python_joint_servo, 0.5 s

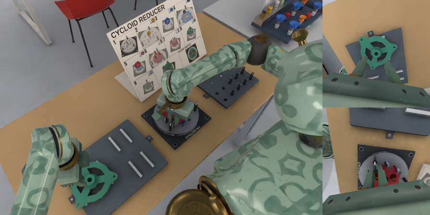R joints 95 -2 -89 93 120 -111 7, 403 89 70, 1 1 -100, 84 54 1, 11. L joints 103 93 -88 125 -126 115 66, 357 430 116, 1 0 -100, 96 -29 1, 50. Torso joints 271. Base. Camera 66 308 754, 50 -25 -83, -48 -88 -2
right.servo_j([1.667, -0.031, -1.555, 1.619, 2.102, -1.930, 0.129])
right.gripper.move(0.011)
left.servo_j([1.801, 1.627, -1.531, 2.180, -2.199, 2.014, 1.156])
left.gripper.move(0.050)
torso.move(0.271)
base.move(0.000, 0.000, 0.000)

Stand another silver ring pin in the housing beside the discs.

right.servo_j([1.653, -0.032, -1.560, 1.614, 2.088, -1.925, 0.121])
right.gripper.move(0.026)
